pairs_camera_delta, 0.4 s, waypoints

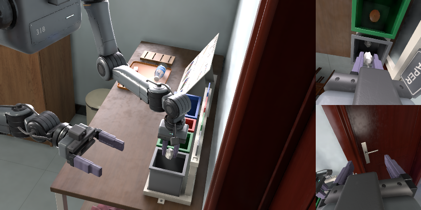R -125 133 863, 89 36 -29, -44 50 -74, 94. L 43 167 1202, -9 80 60, 97 20 -12, 28. Base. Camera 1797, 9 -80 -59

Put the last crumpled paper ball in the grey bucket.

R: position x=+0 y=+0 z=+0 | L: position x=-5 y=+55 z=+39 rotation rx=-0.1 ry=+0.1 rz=-0.1 grip=-9 | base forward=+0 left=+0 turn_left=+0.0
